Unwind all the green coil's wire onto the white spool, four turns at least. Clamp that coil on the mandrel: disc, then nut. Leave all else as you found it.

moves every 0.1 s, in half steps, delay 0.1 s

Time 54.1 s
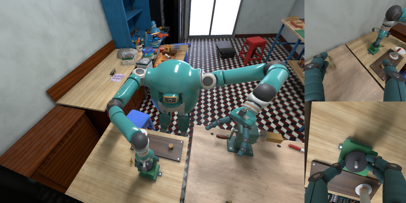C543 R470688327500600500400500491045t500469645i512532646m488531646e429636390 L556632326432558455445500584126t500575646i512426647m488426647e645612406

hold
hold
Rt500508499i500493499m500493499
Rt500501500i500500501m500500501
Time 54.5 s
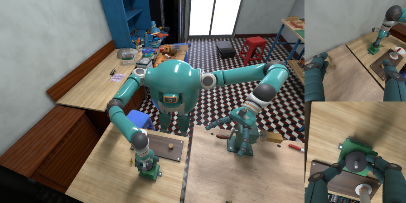C543 R470688327500600500400500491046t500468645i512532646m488531646e429636390 L556632326432558455445500584126t500575646i512426647m488426647e645612406

Rt500499500i500502500m500502500
Rt500498500i500503500m500503500
Rt500497500i500503500m500504500
Rt500492500i500507500m500508500
Rt500492500i500507500m500510500
Rt500494500m500510500
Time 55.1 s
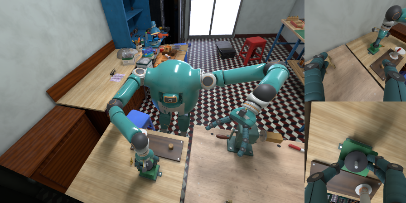C543 R470688327500600500400500491055t500464646i512536647m488536647e429636390 L556632326432558455445500584126t500575646i512426647m488426647e645612406

Rt500497500m500507500
Rm500505500
R500496500
R500490500m500501500
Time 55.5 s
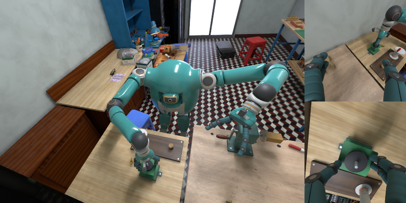C543 R470688327500600500400500491068t500458646i512541647m488545647e429636390 L556632326432558455445500584126t500575646i512426647m488426647e645612406

R500478500m500497500
R500466500m500496500
R498458499m500496500
R498456499
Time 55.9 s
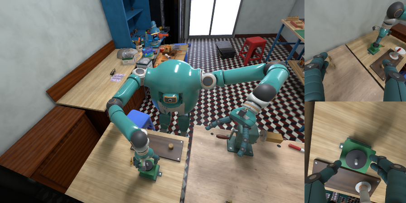C543 R470682327500600500400500491067t500458646i512541647m488543647e430632390 L556632326432558455445500584126t500575646i512426647m488426647e645612406

R500462500
R502474501
R500486500
hold
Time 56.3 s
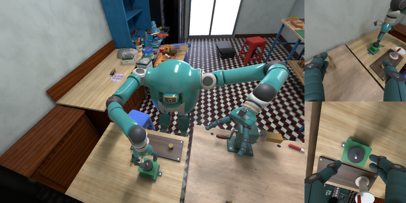C543 R470675327500600500400500491067t500458646i512541647m488542647e430629390 L556632326432558455445500584126t500575646i512426647m488426647e645612406

R500500500
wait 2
R491500505t500508500i500492500m500492500
R478500511t500512500i500488500m500488500
R457500521t500512500i500488500m500488500
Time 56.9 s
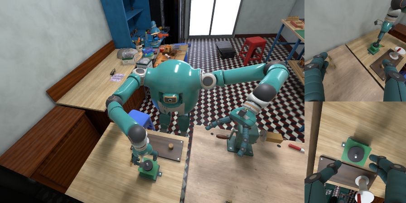C543 R469675328500600500400500491059t500462646i512538647m488538647e428629391 L556632326432558455445500584126t500575646i512426647m488426647e645612406

R439502530t500512500i500488500m500488500
R426506537t500503500i500498500m500498500
R420514541503500500500t500508498i500494499m500494499
R424526539t500502500i500499500m500499500
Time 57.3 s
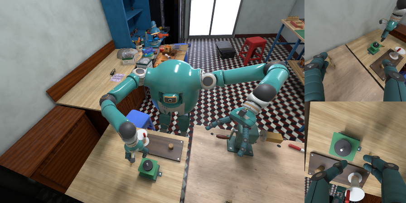C543 R455676335500600499400500491037t500473646i512527647m488528647e414631398 L556632326432558455445500584126t500575646i512426647m488426647e645612406

R431538534t500507498i500494499m500494499
R449546525t500500501i500498500m500498500
R469550516t500504499i500496499m500496499
R487554507t500498501i500500501m500500501
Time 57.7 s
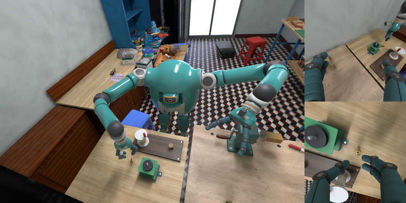C543 R442684341500600500400500491028t500478645i512523646m488523646e404635406 L556632326432558455445500584126t500575646i512426647m488426647e645612406

R496552502
R500540500
R500530500
R500518500
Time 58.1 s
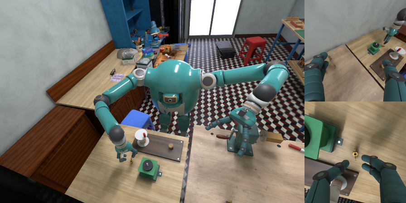C543 R441693342500600501400500491029t500477645i512523647m488523647e403639407 L556632326432558455445500584126t500575646i512426647m488426647e645612406

R500510500
hold
R500502500
hold
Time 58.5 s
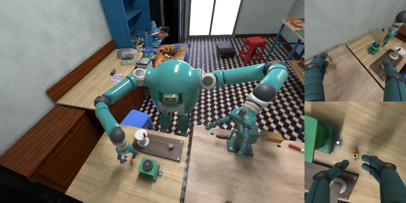C543 R441696342500600501400500491030t500476645i512523647m488524647e403640407 L556632326432558455445500584126t500575646i512426647m488426647e645612406

hold
hold
R501504498
R501510498498502499500
R503520500
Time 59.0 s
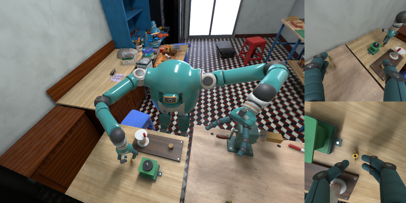C543 R441697342500600500400500491030t500476645i512523647m488524647e403641407 L556632326432558455445500584126t500575646i512426647m488426647e645612406

R503528500499502502500t500501500i500498500m500499500
R503534500t500504499i500495499m500496499
R503534500t500501500i500499500m500499500
R503530500m500499500
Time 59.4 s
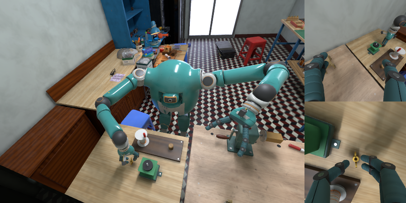C543 R442704342500600500400500492025t500479645i512520647m488521647e404644407 L556632326432558455445500584126t500575646i512426647m488426647e645612406

R500524500i500501500
R500516500
R500508500
hold
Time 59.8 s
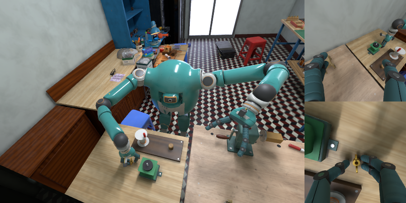C543 R442708342500600500400500492026t500478645i512521647m488522647e404646407 L556632326432558455445500584126t500575646i512426647m488426647e645612406

hold
Rt500504500i500496500m500495500
Ri500495500
Rt500505500i500495500m500495500
Rt500505500i500495500m500494500
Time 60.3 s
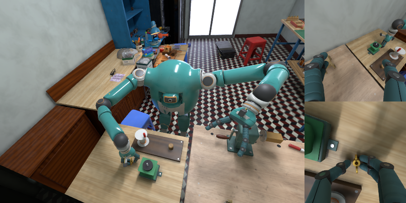C543 R442708342500600500400500492018t500482645i512517647m488517647e404646407 L556632326432558455445500584126t500575646i512426647m488426647e645612406

Rt500505500i500495500m500495500
Rt500505500i500495500m500494500
Rt500499500i500495500m500497500
Rt500503499i500498499m500497499
